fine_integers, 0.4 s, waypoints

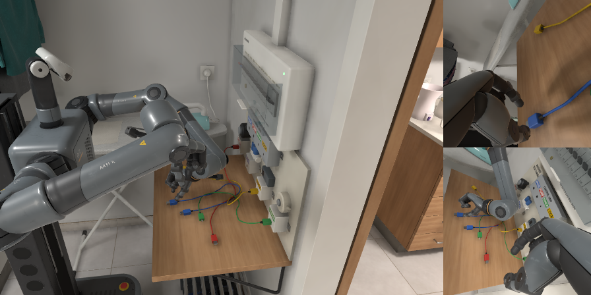R 455 -301 334, 4 -7 -100, 58 81 -4, 18, tips 17 22 123, 26 70 125, 6 44 75, -13 40 67. L 420 0 49, -43 -8 -90, 40 -91 -10, 18, tips 16 -23 124, 26 -70 125, 6 -43 75, -13 -40 67. Base. Camera 420 -981 815, 15 85 -50, 99 -16 3
45508,-30099,33392,9463,29343,-884,1818,1677,2225,12336,2562,6999,12472,560,4386,7500,-1311,4028,6675,42033,7,4920,-29823,-6550,6994,1787,1648,-2254,12364,2564,-7034,12497,560,-4347,7473,-1309,-4010,6659,0,0,0

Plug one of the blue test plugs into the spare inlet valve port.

45541,-30085,33390,9463,29345,-887,1828,1606,2256,12333,2535,7033,12475,560,4392,7438,-1328,4026,6686,41631,-224,1690,-29835,-6566,6987,1796,1654,-2193,12392,2590,-7053,12497,560,-4341,7403,-1322,-4009,6669,1,0,-2
